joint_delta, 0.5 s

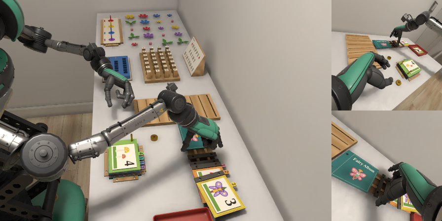R joints 69 25 -54 67 39 -65 30, 699 -159 54, 0 -1 -100, 100 5 0, 71, tips 16 -12 123, 15 105 124, 6 44 74, -10 40 66, -21 39 59. L joints 16 50 -27 124 66 -39 48, 438 48 80, -12 -81 -57, -99 14 1, 33, tips 15 -23 124, 24 -71 126, 7 -71 125, -10 -41 66, -22 -39 60. Torso joints 223. Base. Camera 502 -804 719, 10 78 -62, 99 -11 2

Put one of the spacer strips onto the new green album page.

R473490498468490551492501t500500500i500500500m500500499r500500499l501500500 L499500500500500500500501t500500500i500500500m500500500r500500499l500500500 B500500500
